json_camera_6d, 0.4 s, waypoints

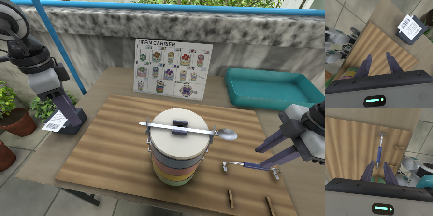R 308 149 416, -16 67 73, -16 71 -69, 36. L -279 22 429, 0 69 72, -59 -58 56, 55. Base. Camera 548, 0 -69 -72
{"right": {"position": [0.308, 0.149, 0.416], "rotation": [0.974, 0.228, 0.003, -0.164, 0.709, -0.686], "gripper": 0.036}, "left": {"position": [-0.279, 0.022, 0.429], "rotation": [-0.811, 0.424, -0.404, -0.586, -0.584, 0.562], "gripper": 0.055}, "base": [0.000, 0.000, 0.000]}

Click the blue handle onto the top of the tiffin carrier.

{"right": {"position": [0.319, 0.191, 0.459], "rotation": [0.971, 0.239, 0.006, -0.171, 0.710, -0.683], "gripper": 0.036}, "left": {"position": [-0.279, 0.022, 0.429], "rotation": [-0.811, 0.423, -0.405, -0.585, -0.585, 0.562], "gripper": 0.055}, "base": [0.000, 0.000, 0.000]}
